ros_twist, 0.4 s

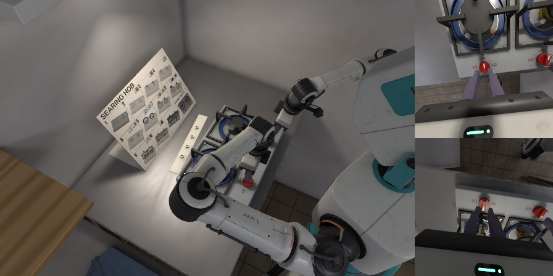R 458 -65 130, 20 10 -98, -43 90 0, 24. L 373 125 131, 0 0 -100, 44 -90 0, 25. Base. Camera 64 530 1032, 47 -34 -81, -60 -80 -1

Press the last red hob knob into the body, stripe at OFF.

right_twist: {linear: {x: -0.098, y: 0.005, z: 0.170}, angular: {x: -0.13, y: 0.31, z: 0.00}}
right_gripper: {position: 0.070}
left_twist: {linear: {x: -0.090, y: 0.043, z: 0.169}, angular: {x: 0.01, y: 0.01, z: 0.00}}
left_gripper: {position: 0.070}
cmd_vel: {linear: {x: 0.000, y: 0.000}, angular: {z: 0.000}}
